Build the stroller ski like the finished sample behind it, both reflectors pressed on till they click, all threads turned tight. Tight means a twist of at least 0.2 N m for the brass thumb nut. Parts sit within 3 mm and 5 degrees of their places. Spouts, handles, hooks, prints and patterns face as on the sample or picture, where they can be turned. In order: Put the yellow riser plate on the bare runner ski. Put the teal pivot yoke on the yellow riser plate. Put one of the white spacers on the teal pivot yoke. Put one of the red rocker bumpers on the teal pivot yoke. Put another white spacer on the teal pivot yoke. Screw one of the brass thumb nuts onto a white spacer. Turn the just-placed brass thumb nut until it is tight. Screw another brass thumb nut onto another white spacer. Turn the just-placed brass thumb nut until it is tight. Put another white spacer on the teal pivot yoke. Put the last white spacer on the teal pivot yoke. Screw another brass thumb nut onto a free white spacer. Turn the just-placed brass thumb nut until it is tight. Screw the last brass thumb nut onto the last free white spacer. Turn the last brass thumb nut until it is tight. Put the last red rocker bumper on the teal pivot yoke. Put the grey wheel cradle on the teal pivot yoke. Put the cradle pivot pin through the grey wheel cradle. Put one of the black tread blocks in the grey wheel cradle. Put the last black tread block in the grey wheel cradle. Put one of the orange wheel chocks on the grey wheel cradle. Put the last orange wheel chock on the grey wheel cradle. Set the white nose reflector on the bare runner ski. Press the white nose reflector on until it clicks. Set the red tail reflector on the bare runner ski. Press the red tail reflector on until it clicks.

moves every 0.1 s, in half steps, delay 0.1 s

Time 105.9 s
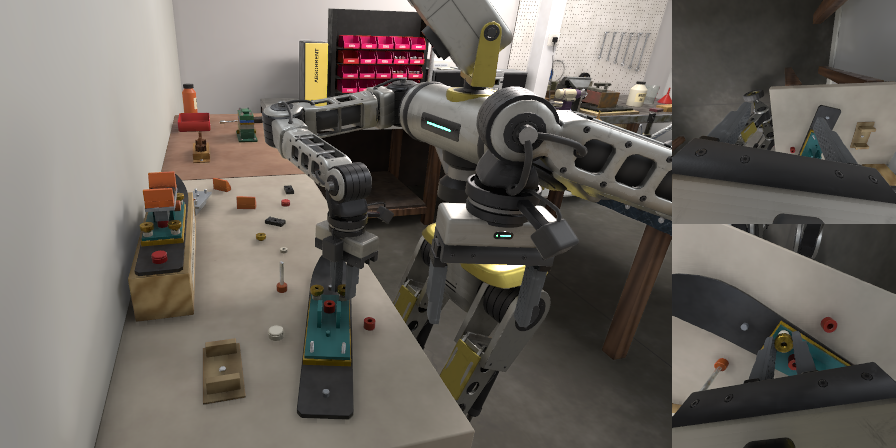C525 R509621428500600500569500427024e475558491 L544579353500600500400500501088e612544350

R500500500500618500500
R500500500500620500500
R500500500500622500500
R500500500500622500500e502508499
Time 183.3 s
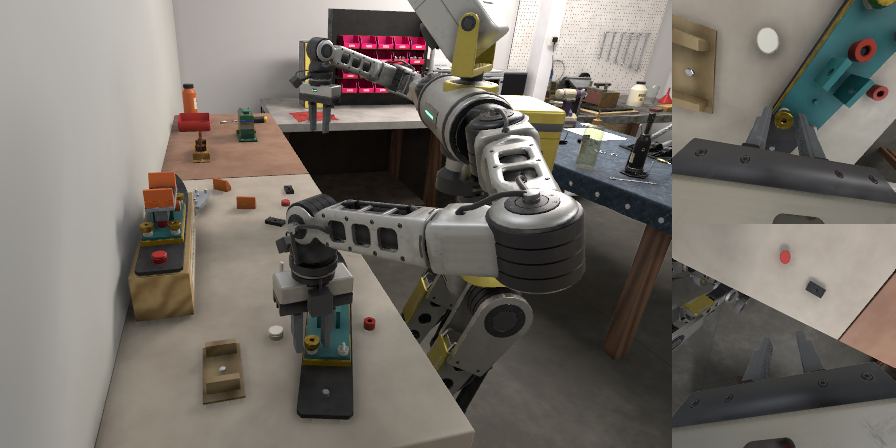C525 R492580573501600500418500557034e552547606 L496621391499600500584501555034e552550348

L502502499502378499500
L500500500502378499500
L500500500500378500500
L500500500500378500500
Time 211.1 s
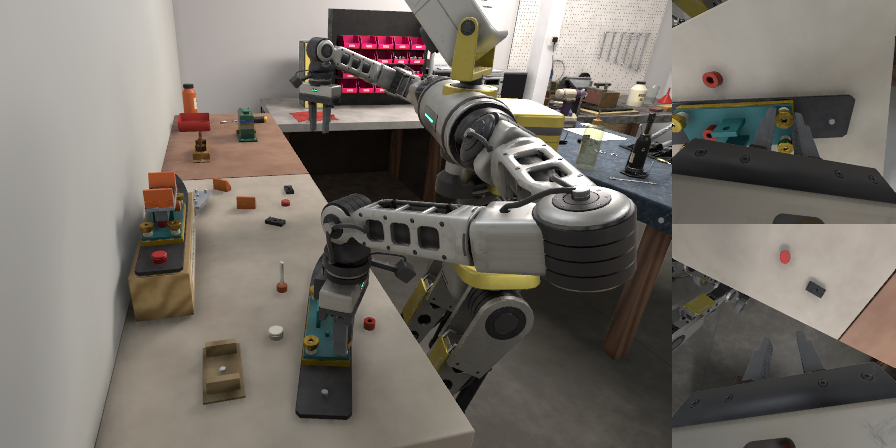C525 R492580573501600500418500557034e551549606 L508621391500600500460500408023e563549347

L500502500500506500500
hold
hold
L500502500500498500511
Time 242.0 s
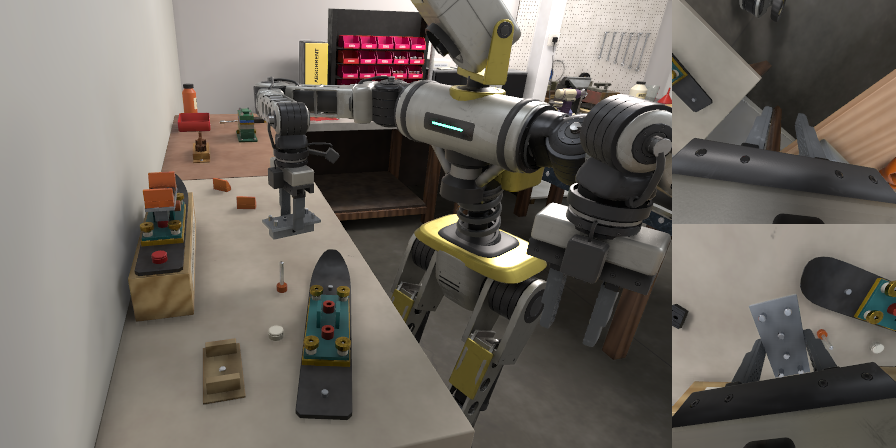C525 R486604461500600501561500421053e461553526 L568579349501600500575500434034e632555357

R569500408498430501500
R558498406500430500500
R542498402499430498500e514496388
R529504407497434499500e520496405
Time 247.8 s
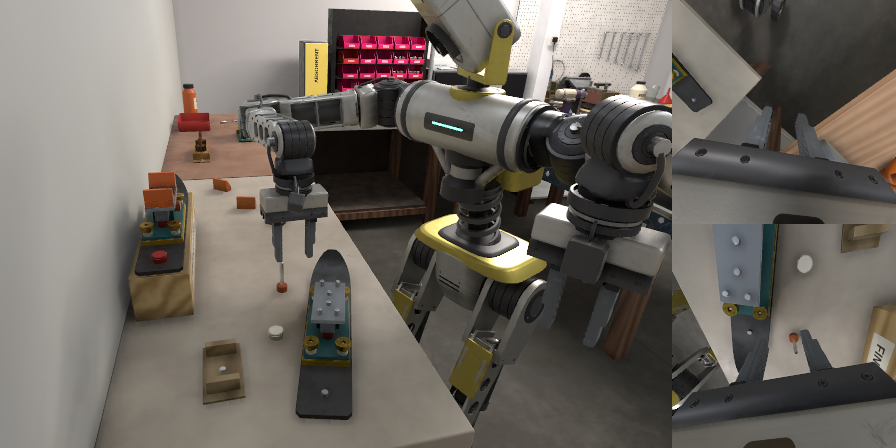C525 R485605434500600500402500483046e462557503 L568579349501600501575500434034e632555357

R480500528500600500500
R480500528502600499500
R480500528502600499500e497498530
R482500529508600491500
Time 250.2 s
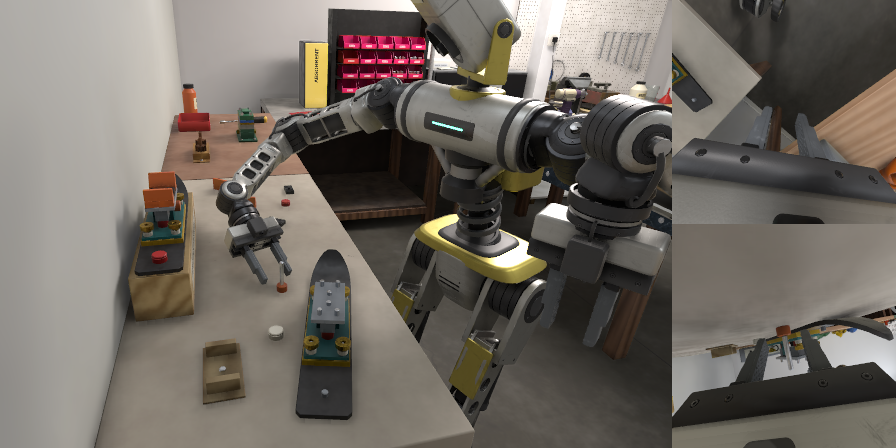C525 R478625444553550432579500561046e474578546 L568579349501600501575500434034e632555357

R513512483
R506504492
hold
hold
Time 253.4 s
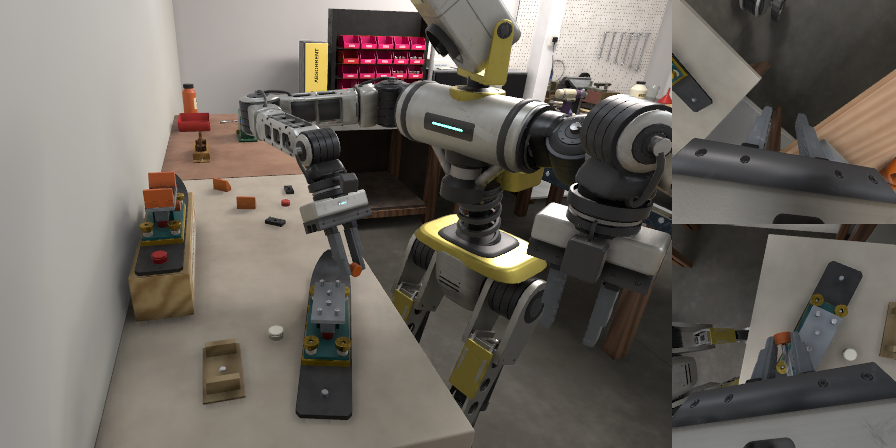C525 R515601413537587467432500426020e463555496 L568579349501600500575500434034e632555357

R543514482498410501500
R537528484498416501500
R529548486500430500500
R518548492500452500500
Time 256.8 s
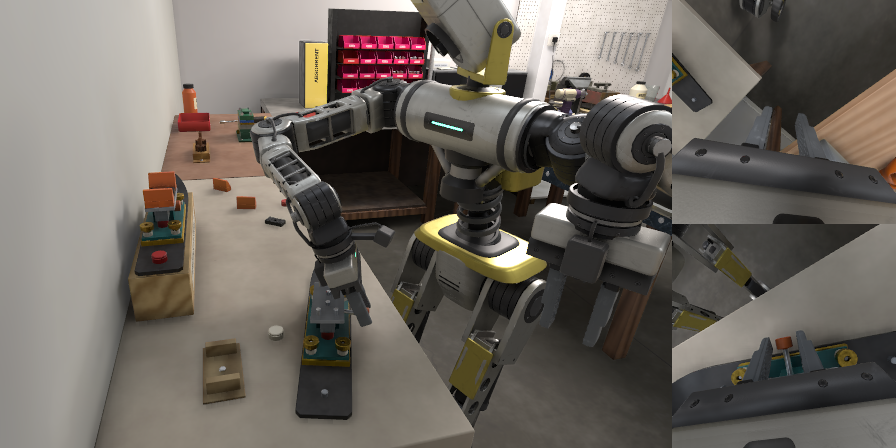C525 R520619409532595500498500400034e473561475 L568579349501600501575500434034e632555357

R521496500501500554500
R518496498501500550500
R516496499500500540500e537458452
R511496501500500527500
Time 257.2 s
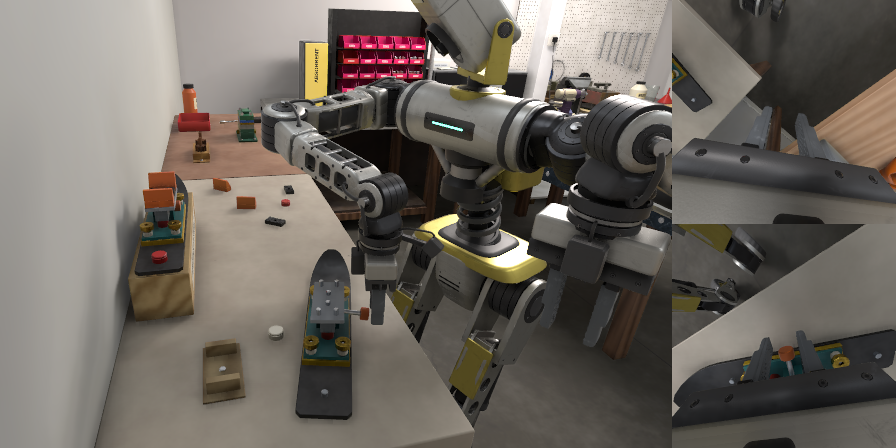C525 R524619409497600500498500400034e480551463 L568579349501600501575500434034e632555357

hold
R500500500501500504466
hold
hold
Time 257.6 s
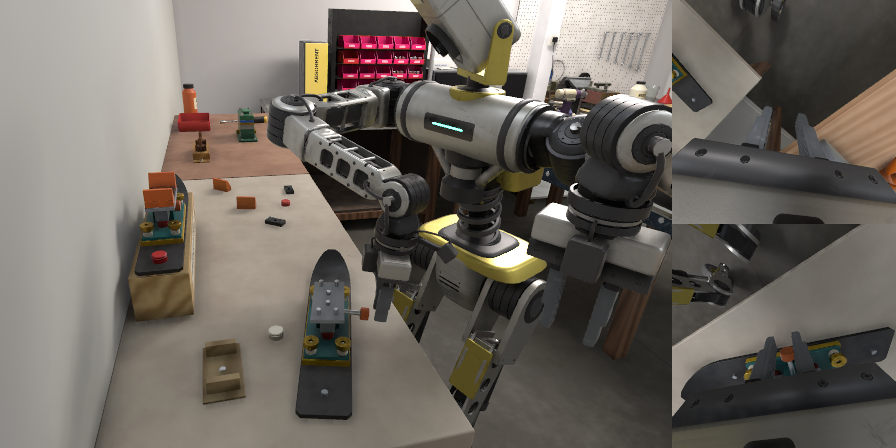C525 R524619409490600501498501400000e482549461 L568579349501600501575500434034e632555357

hold
R498500501
R492500501
R487500500
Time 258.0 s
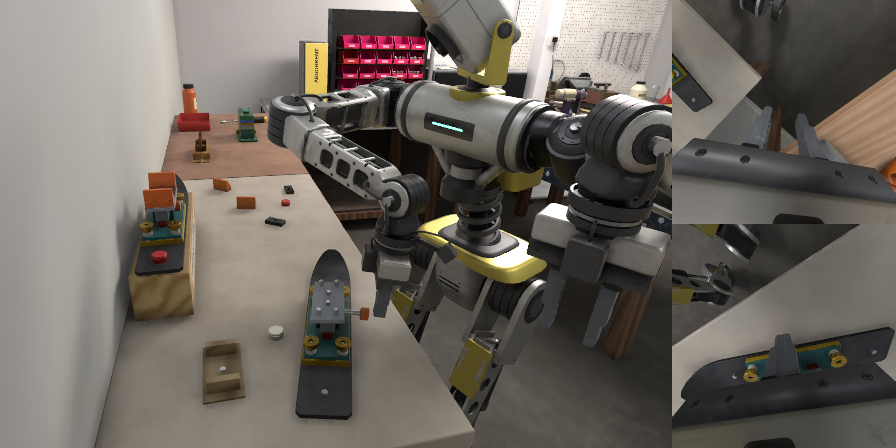C525 R524619409491600501498501400000e482549462 L568579349501600501575500434034e632555357

R483500499
R481500500
R481500500
R481500500
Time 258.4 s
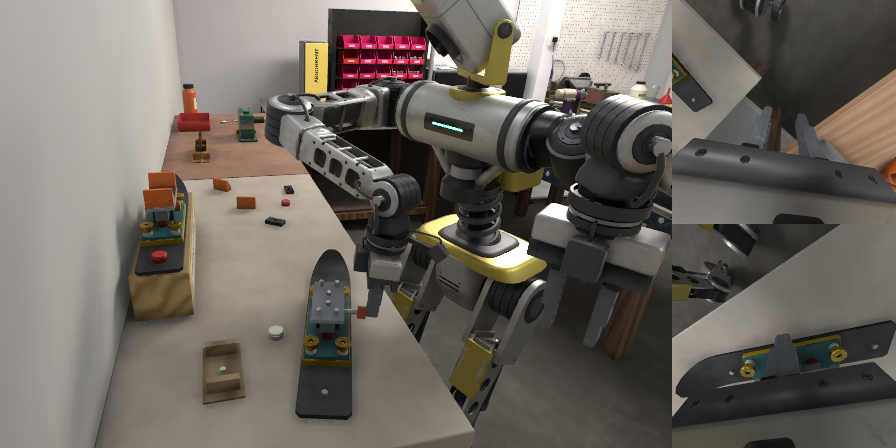C525 R520619409491600501498501400000e480549463 L568579349501600501575500434034e632555357

R481500500
R482500502
R482500502
R482500502
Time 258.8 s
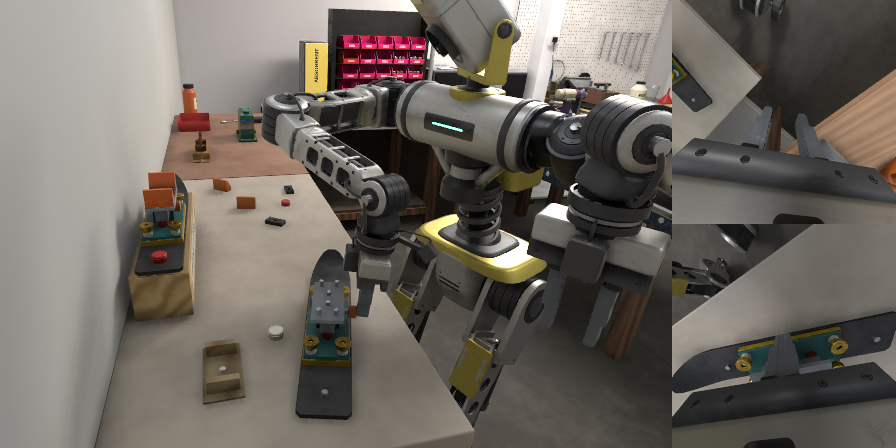C525 R516619409491600501498501400000e478549465 L568579349501600501575500434034e632555357

R483500499
R487500500
hold
hold
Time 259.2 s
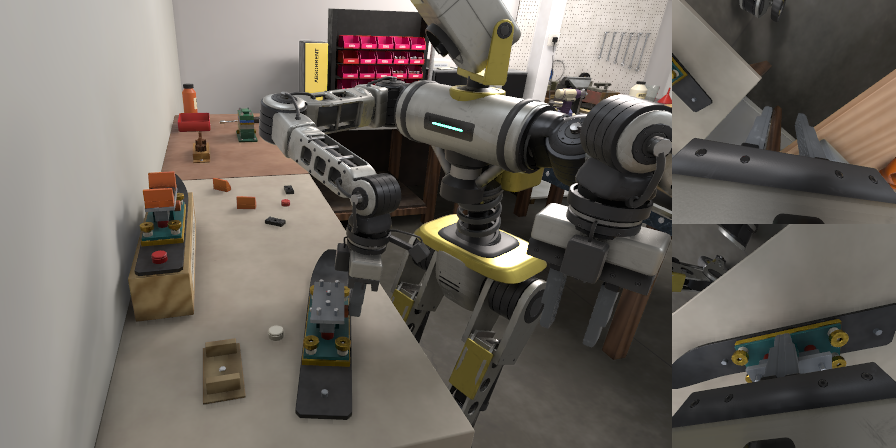C525 R513619409491600501498501400000e477549467 L568579349501600501575500434034e632555357

hold
R508500499
R515496499497500499500
R511482501
R501464504500502500500
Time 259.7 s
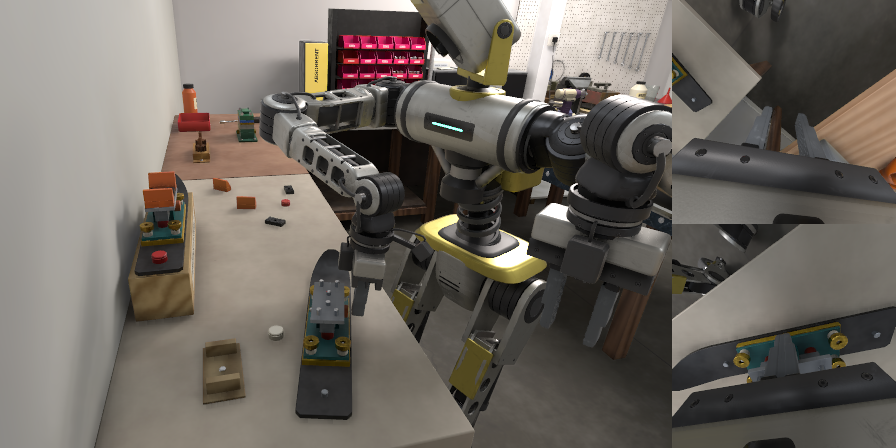C525 R515617409491600500498499400000e478548466 L568579349501600501575500434034e632555357

R491442518500510500500
R481430538500520500500
R468448565500532500500e463464556
R459472583501540497500e455476576
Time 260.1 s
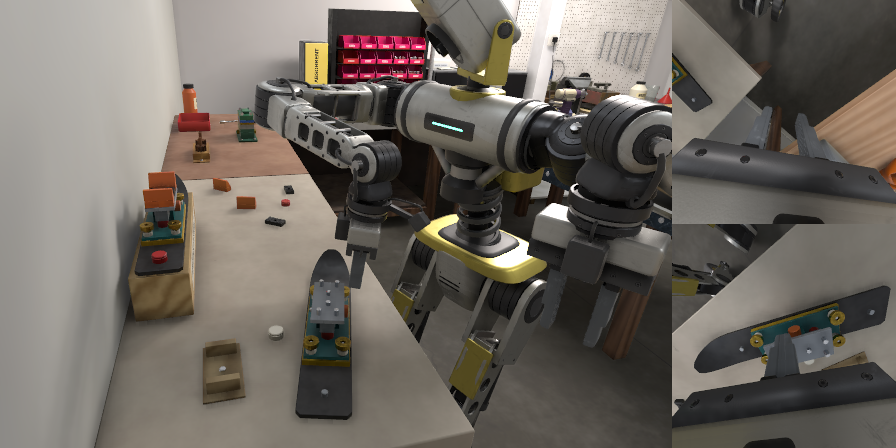C525 R511605417491600501484499401000e472541474 L568579349500600501575500434034e632555357

R451490589501546497500e453488589
R445498589499548498540
R438502587499546498540
R434502587501546497540
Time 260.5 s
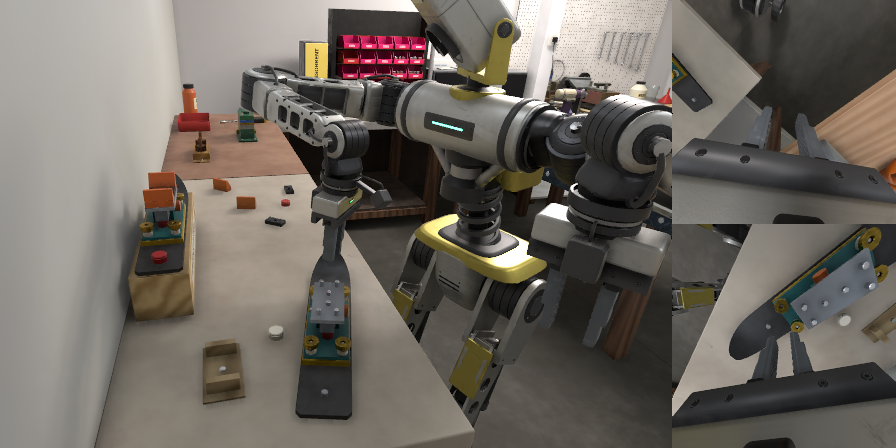C525 R500603436493600503452499413040e463540494 L568579349500600501575500434034e632555357

R429502586501546497530
R424500583500548500500e490500612
R424500583500548500500e500500611
R428500584500546500500e509502611
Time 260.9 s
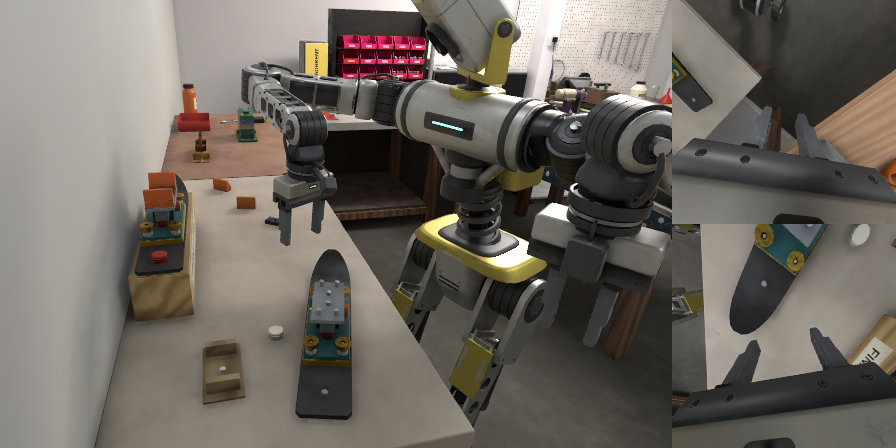C525 R484603454496600504424499435070e461541519 L568579349500600501575500434034e632554358

R435500586499546498500
R440500587500546500500
R447500589500546500500
R452500591500546500500
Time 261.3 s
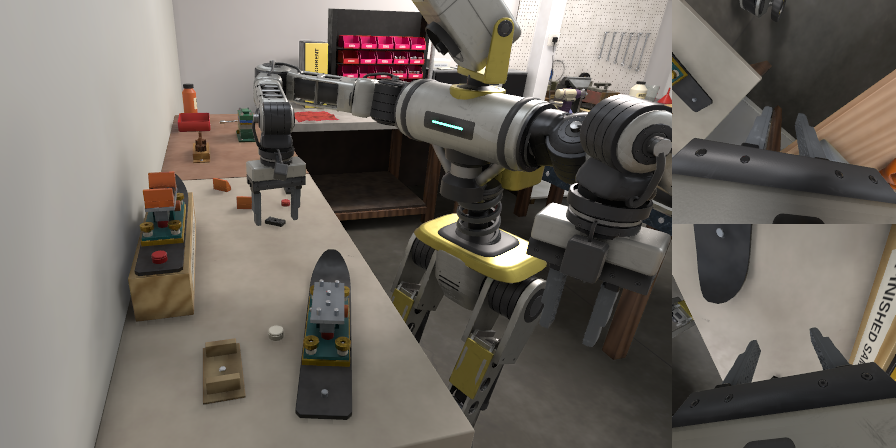C525 R471604473498600505406500465070e466543543 L568579349500600501575500434034e632554358

R459500593500546500500
R463500594500546500500
R468500597500546500500
R475500598498548501500
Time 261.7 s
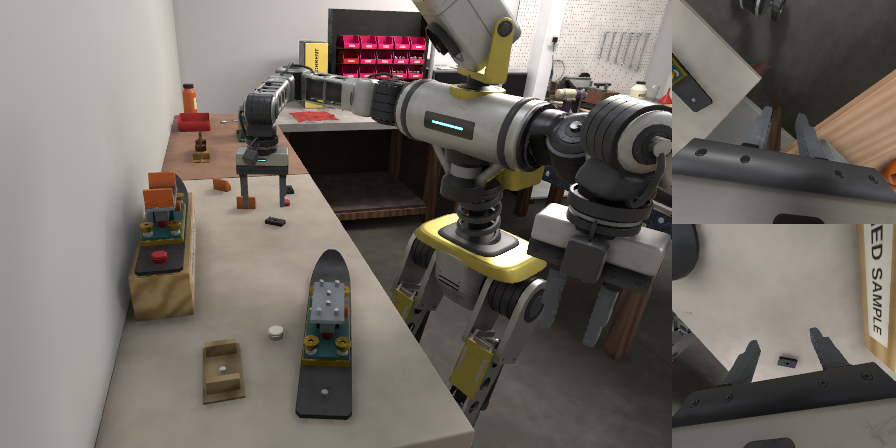C525 R462603494500600504400500499070e478546562 L568579349501600501575500434034e632554358

R484500600498548501500
R490500600500546500500
R498500604500546500500e587522560
R503500606500546500500e592528556
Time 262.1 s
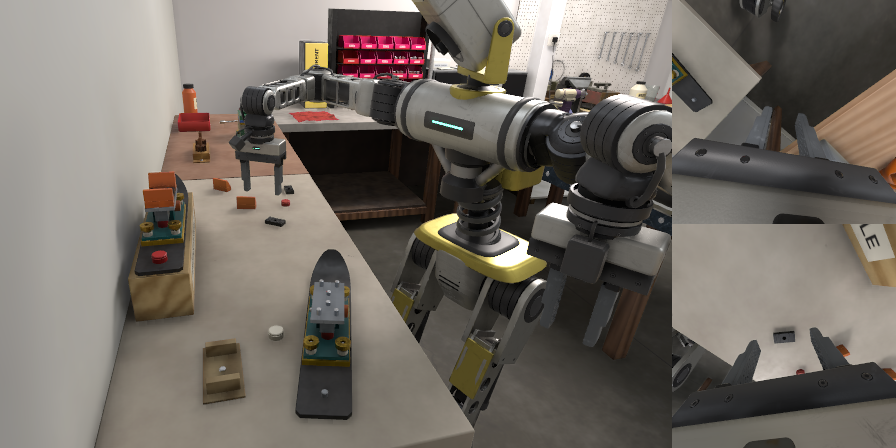C525 R460603516501600503406500534070e495549577 L568579349501600501575500434034e632554357

R512500608498546501500e600528550
R519500611500546500500e604522542
R528500613500546500500e607520533
R531502614501546502500e609516524
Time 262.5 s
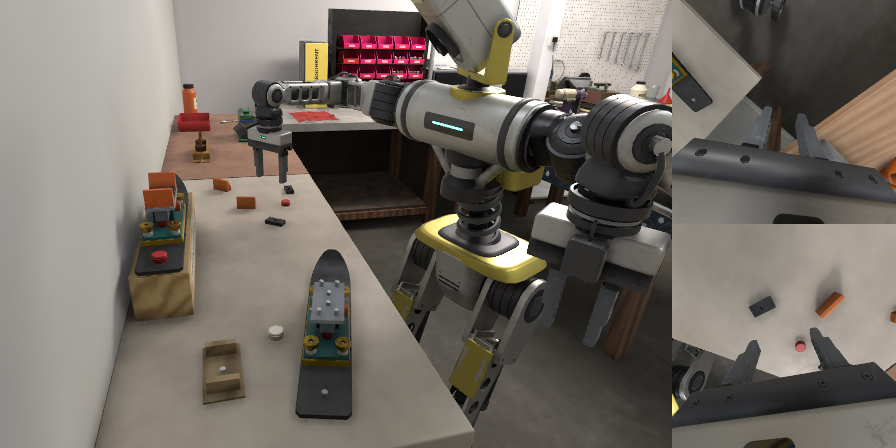C525 R464603540501600501423501564070e517555586 L568579349501600501575500434034e632555357

R528506613501546502500e599514514
R522516613500546500500e582512505
R514542609500548500500e565510500
R507566605501546502500e549514497
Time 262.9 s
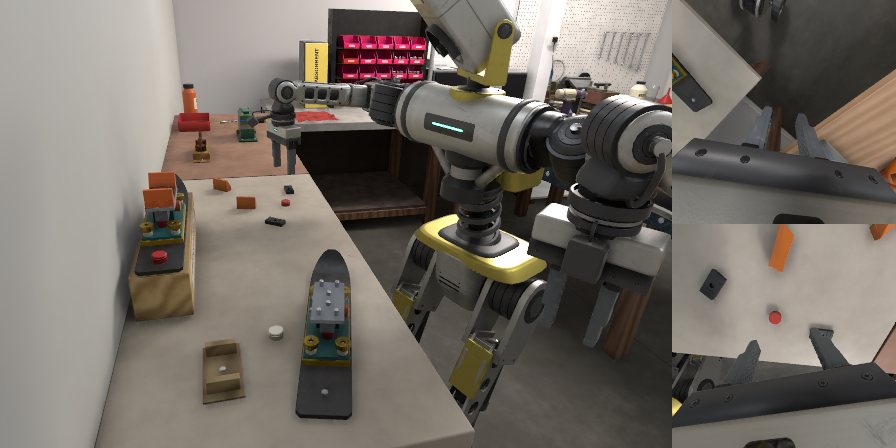C525 R469608564501600500450500587070e536558588 L568579349500600501575500434034e632555357

R503576594501540502500e532516496
R500572578501534502500e518516496
R497550549501522502500
R497526522500510500500
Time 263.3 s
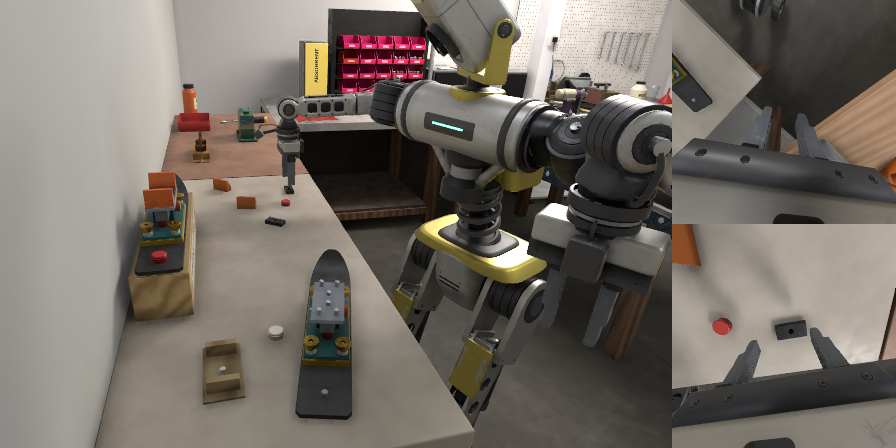C525 R469622580500600500473500596070e541561587 L568579349501600501575500434034e632555357

R498508507500504500500
hold
hold
hold
R501512497502500499500
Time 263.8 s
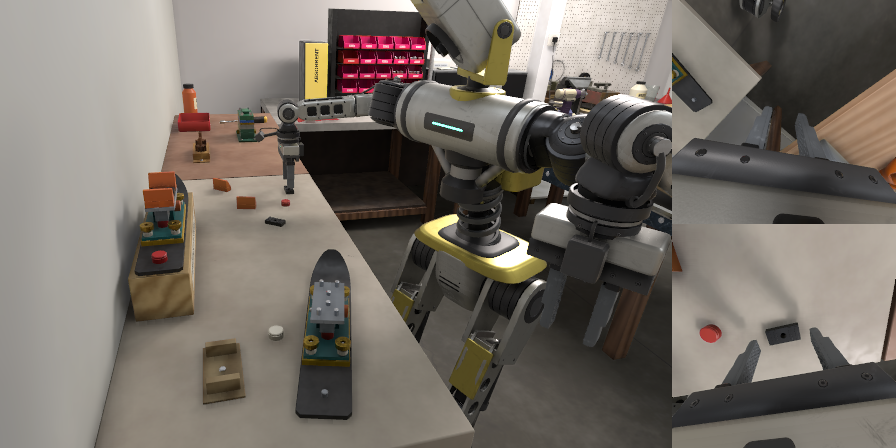C525 R469623581500600500475500597070e541561587 L568579349501600501575500434034e632555357

R501524497
R501530497
R500526500
R500516500500498500500
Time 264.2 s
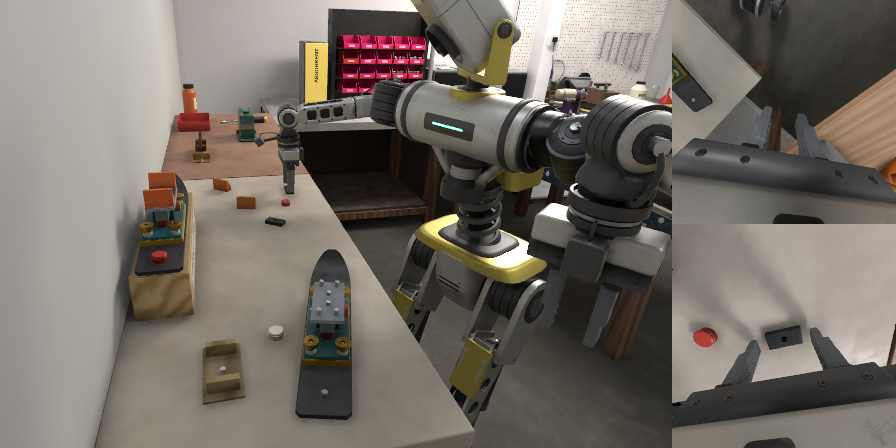C525 R469628581500600500475500597070e540562587 L568579349501600501575500434034e632555357

hold
hold
hold
R500500500500500500460
R500500500500500500460
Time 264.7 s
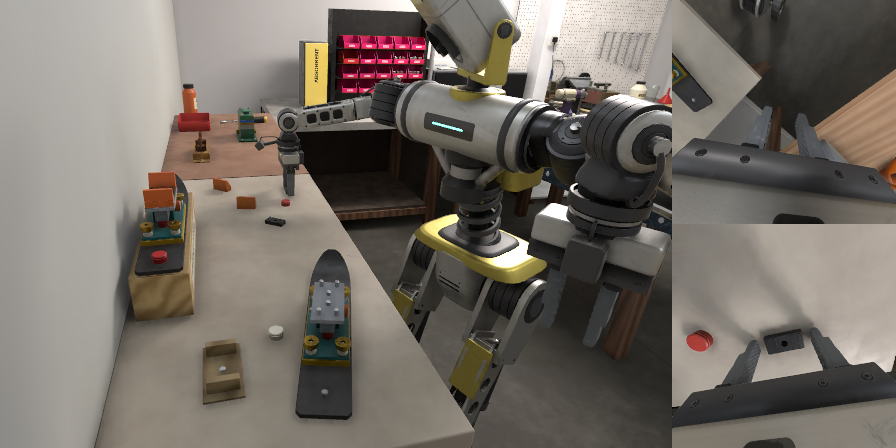C525 R469629581500600500474500597070e540562587 L568579349501600501575500434034e632555357

R500500500500500500460
R500500500500500500490
R501490491500498500490
R501474477500496500490e502500499
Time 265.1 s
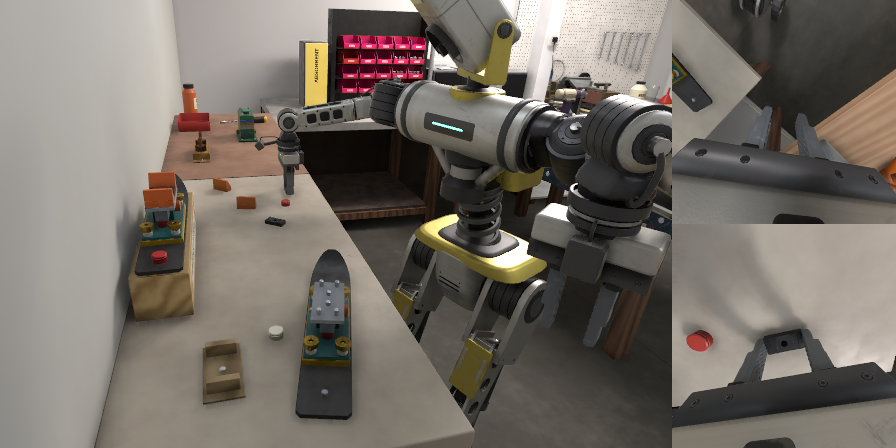C525 R469629581500600500474500596049e540561587 L568579349501600501575500434034e632555357

R502450453500492500500e500496500
R499426427498484501500e492488502
R497414406500480500500e474484504
R494410397500478500500e457488503
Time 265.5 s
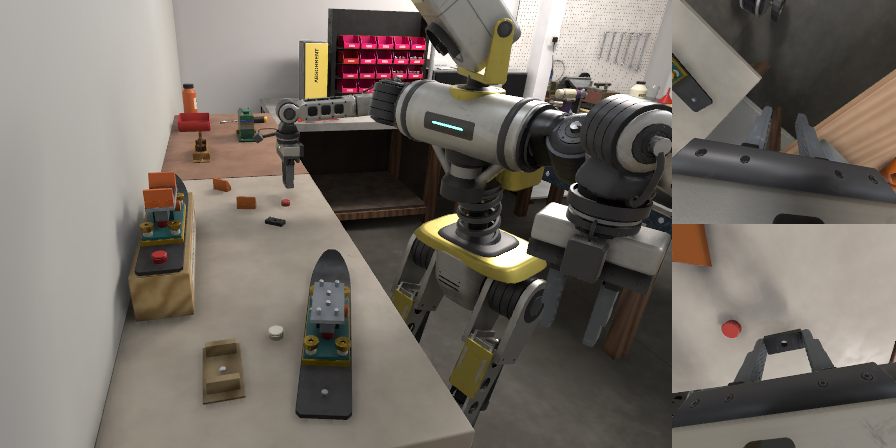C525 R469617569499600500465500594049e538559588 L568579349501600500575500434034e632555357

R489422394499478498500e437490501
R483446394499478498500
R478470394499478498500
R480488393498480501500
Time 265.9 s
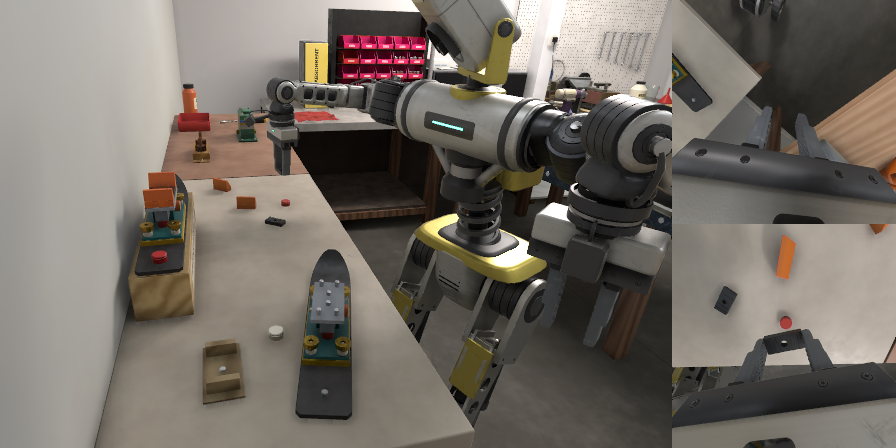C525 R466602546500600501451499587049e522556587 L568579349501600500575500434034e632554357

R484498394498480501500
R487502395498478501500
R494500397500478500500
R501500399500478500500
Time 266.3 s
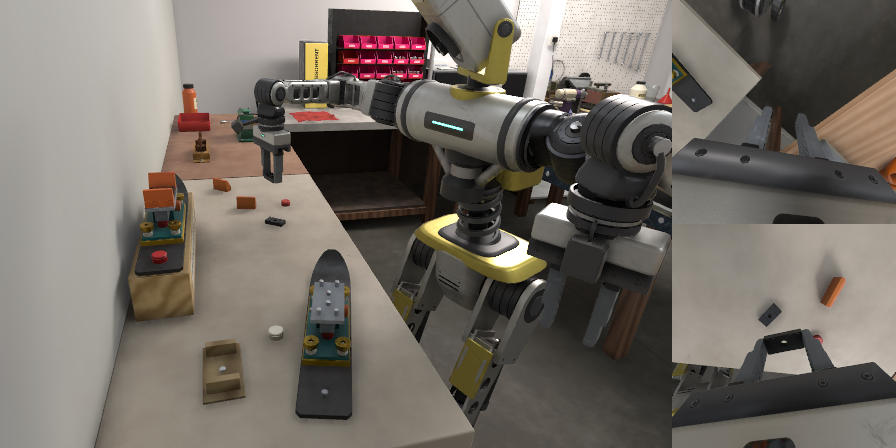C525 R463602523500600500437500578049e502551581 L568579349501600500575500434034e632554357

R505500399498478501500
R510500400498478501500
R516500400498478501500
R520500401500478500500
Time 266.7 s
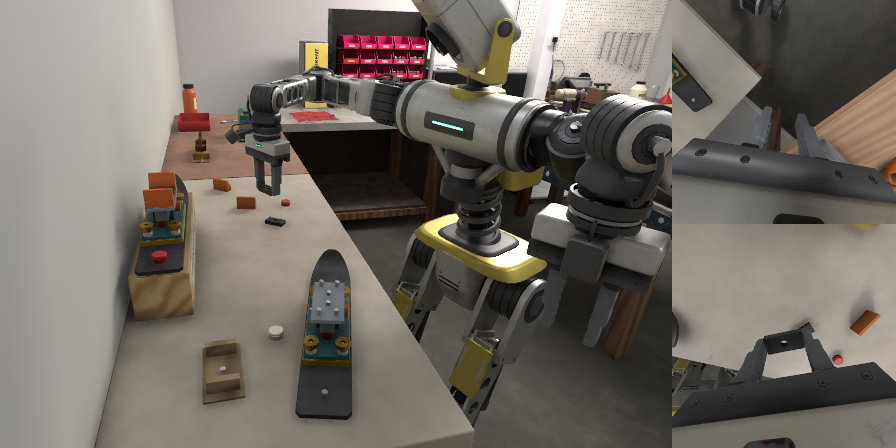C525 R465602501499600500426499567049e484547568 L568579349501600500575500434034e632554357

R525498403499480498500e432474419
R528500405499480498500e437476415
R532498403498478501500e444480411
R538500404498478501500e450484403
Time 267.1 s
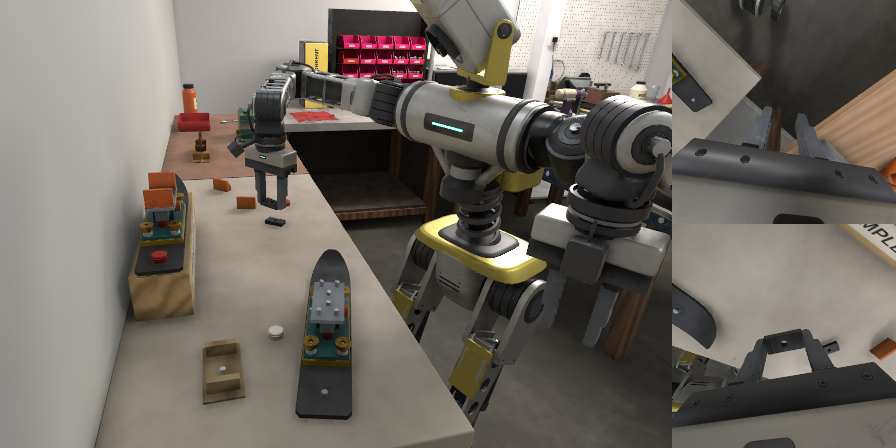C525 R470602480500600501416500554049e469542550 L568579349501600500575500434034e632555357

R541500407498478501500e459482400
R544500408500478500500
R548500407500478500500
R552500407497480499500
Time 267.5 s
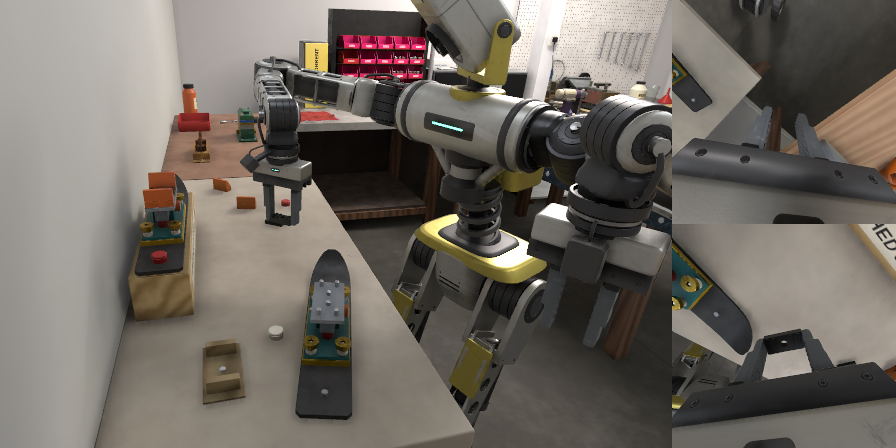C525 R480602460499600501408499540049e462539526 L568579349501600500575500434034e632555357

R552500407497480499500
R550498408498478501500
R548500407500478500500e510494389
R543500406500478500500e519492395
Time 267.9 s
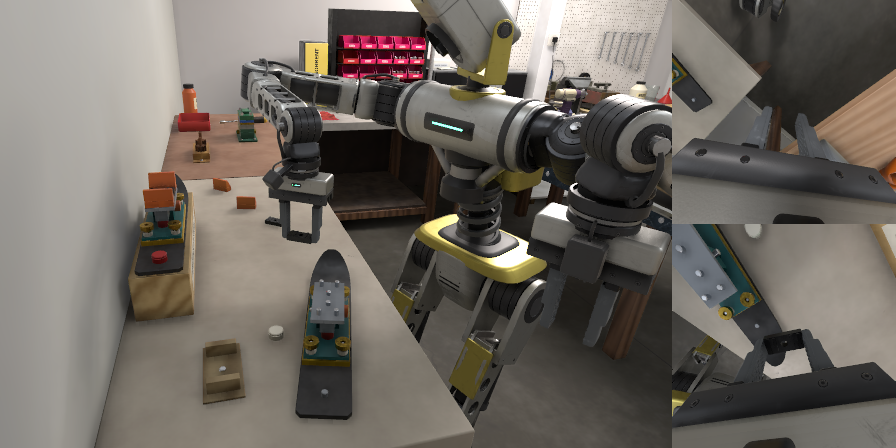C525 R491602440500600500403500524049e462538503 L568579349501600500575500434034e632555357

R539500405498478501500
R537500406498478501500
R531504414498480501500
R523514429500484500500
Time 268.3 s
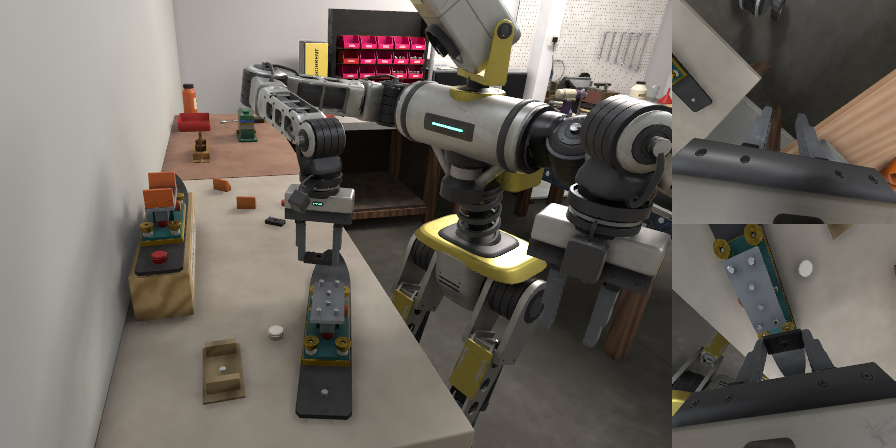C525 R499602420500600500400500508049e468539482 L568579349501600500575500434034e632555357

R514518453500490500500
R505512477
hold
hold
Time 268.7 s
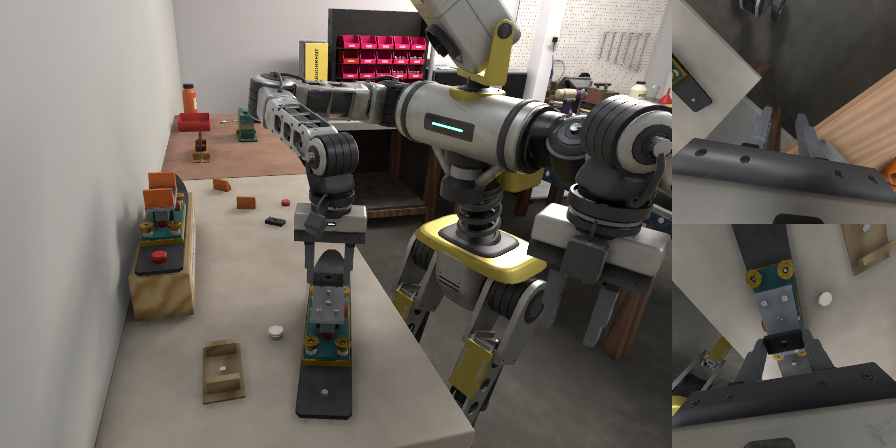C525 R502605411500600500400500502049e471541476 L568579349501600501575500434034e632555357

hold
hold
R502508508499498498500
R504516513
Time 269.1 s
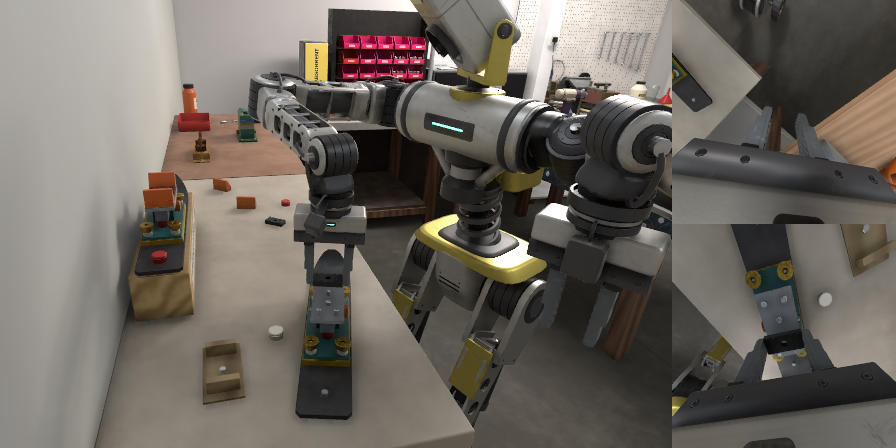C525 R502605412500600500400500502049e471542477 L568579349501600501575500434034e632555357

R502520512500498500500
R499522504
R500524500
R500522500
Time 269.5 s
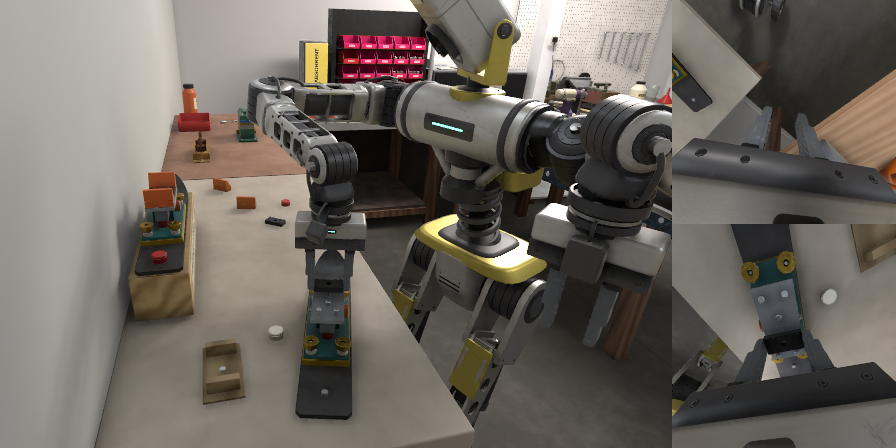C525 R502610413500600500400500501049e470544477 L568579349501600501575500434034e632555357

R500516500
R500508500
hold
hold
hold
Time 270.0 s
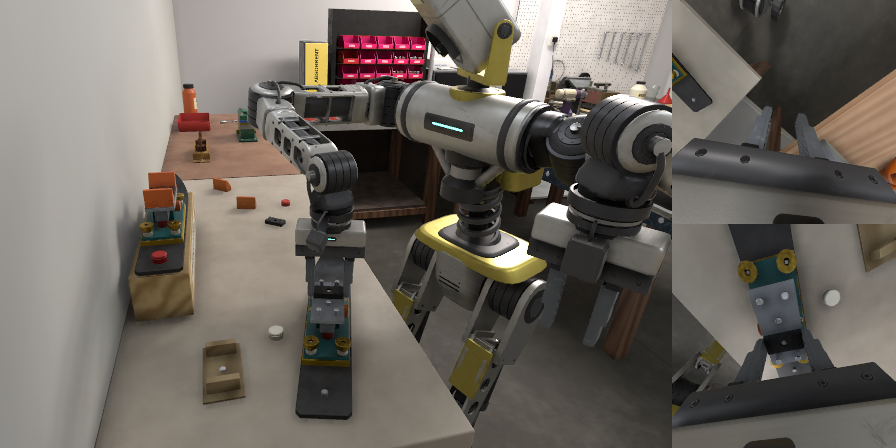C525 R502612413500600500400500501049e470545477 L568579349501600501575500434034e632555357

R500502500500500500513
hold
hold
hold
R500490500e500490500
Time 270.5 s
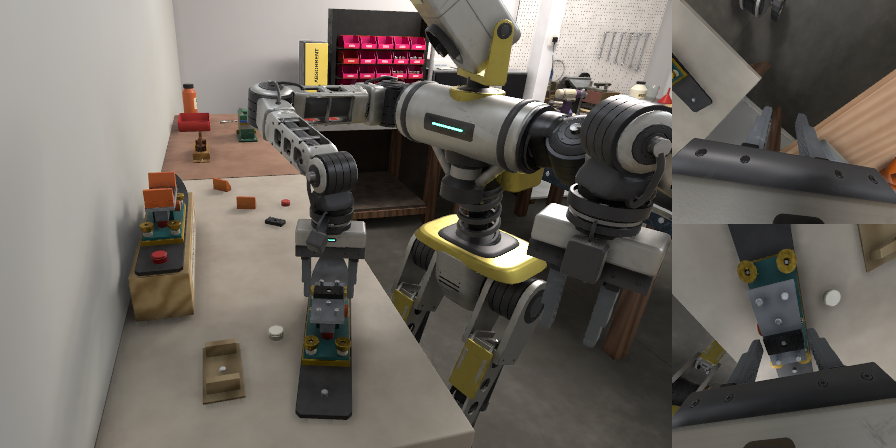C525 R502612413500600500400500501062e470545477 L568579349501600501575500434034e632555357

R499474503e499478504
R494460519500502500500 Le500502500
R483454543500504500500
R472460570500508500500
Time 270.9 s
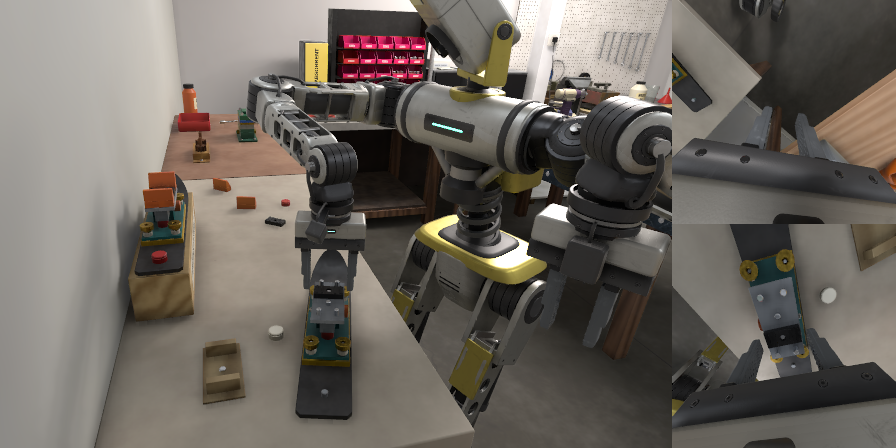C525 R501606416500600500400500502062e468540482 L568579349501600501575500434034e632555357

R461482595500510500500
R455496607500510500500
R452500610502512499500
R452500610502512499508
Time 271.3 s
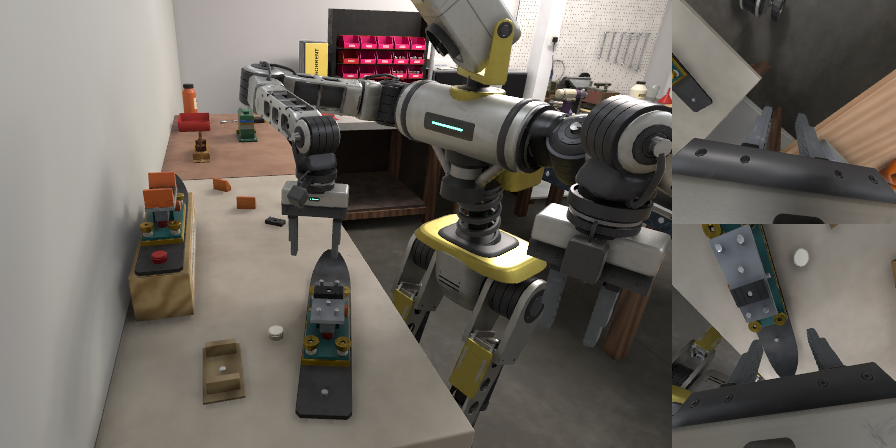C525 R493602437500600499400500509062e461539505 L568579349501600501575500434034e632555357

R450500611500512500500e499500626
R450500611500510500500
R452500610502510499500
R454500612502512499500
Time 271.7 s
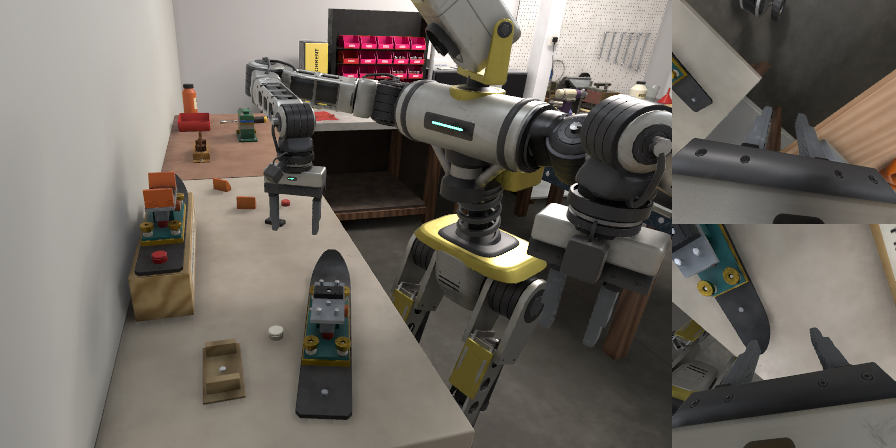C525 R482602460500600499402500517070e463540533 L568579349500600501575500434034e632555357

R456500611502512499500
R457502613500512500500
R459506614501512502500
R464522615503512501500
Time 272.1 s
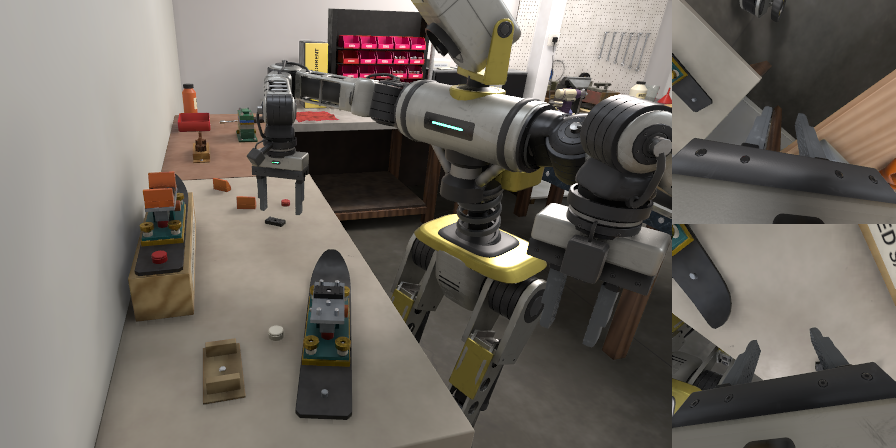C525 R473602484500600499403500526070e476545560 L568579349501600501575500434034e632555357

R468546615502512499500
R475566617502512499500
R483578615500510500500e595518566
R491572595500508500500e576514545
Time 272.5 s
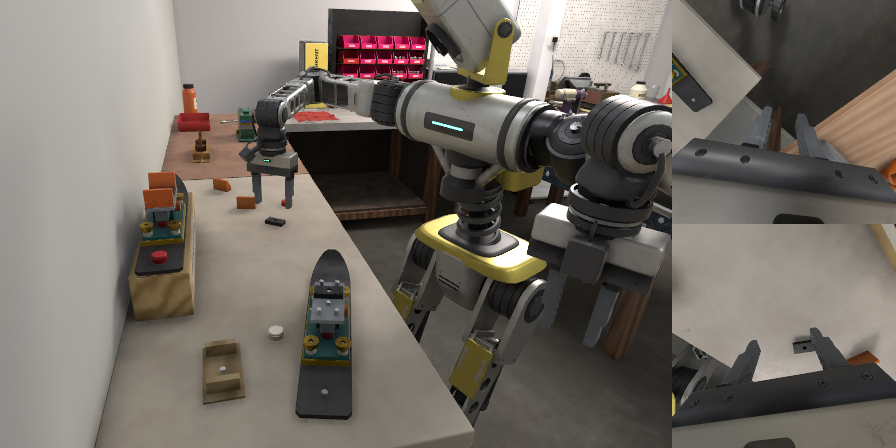C525 R466613509500600499406500534070e496550578 L568579349501600501575500434034e632555357

R496554564501506502500e548508524
R497532535e525502513
hold
hold
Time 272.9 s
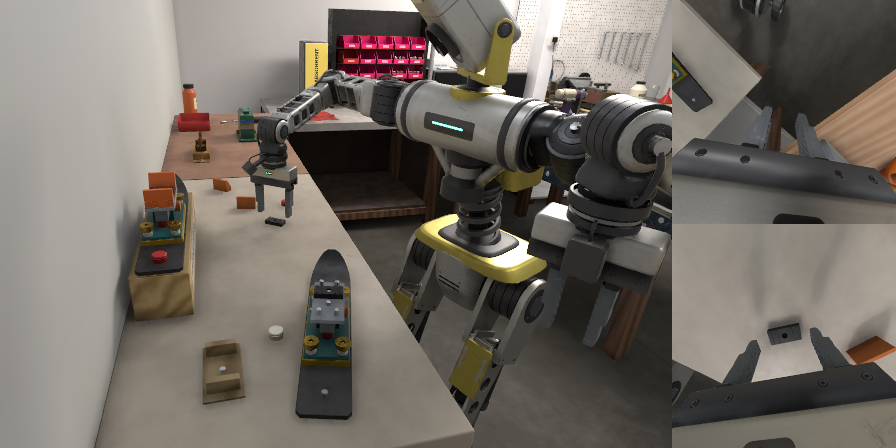C525 R465623522500600499407500537070e503551582 L568579349501600501575500434034e632555357

hold
hold
R501512497502502499500
R503526497
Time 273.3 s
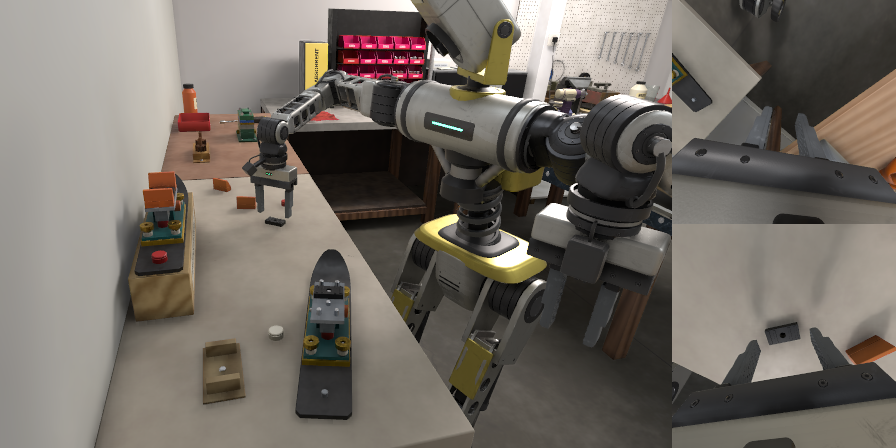C525 R465623521499600499407500538070e502551581 L568579349501600501575500434034e632555357

R504530499
R502524499
R500516500
hold
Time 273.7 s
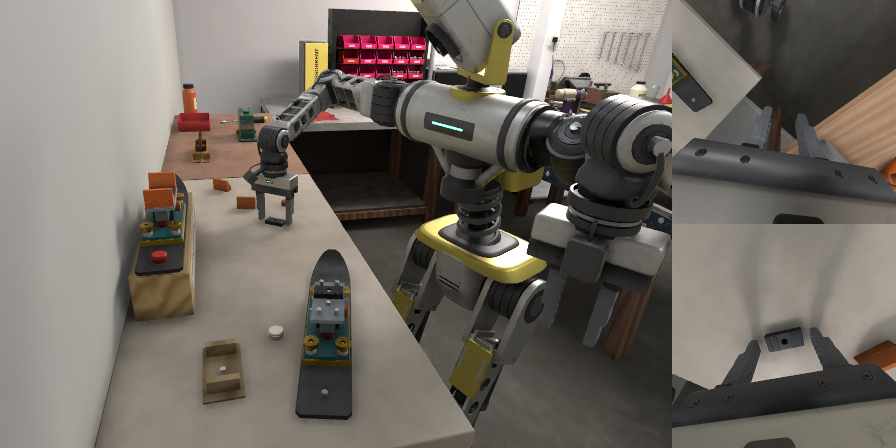C525 R466629521500600500408500538070e500550580 L568579349501600501575500434034e632555357

hold
hold
R500498500500500500460
R500498500500500500460
R500500500500500500460
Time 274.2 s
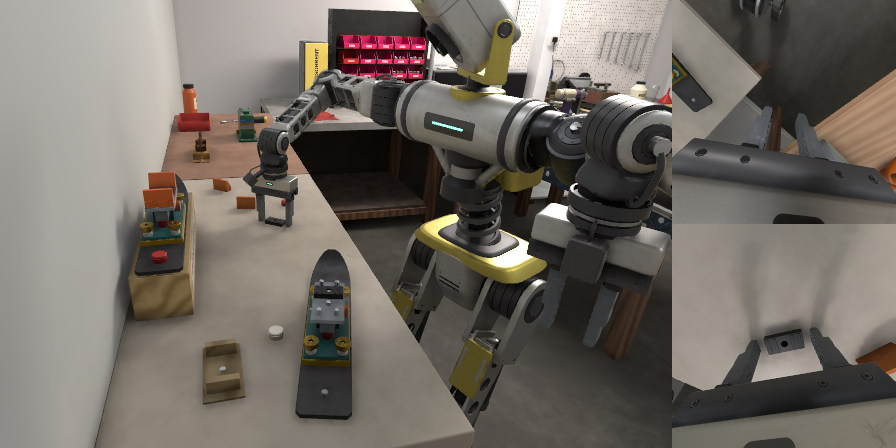C525 R466629521500600500408500538049e500550580 L568579349501600501575500434034e632555357

R500500500500500500490
R501492491500500500490
R502474474500498500490
R506450446500496500500
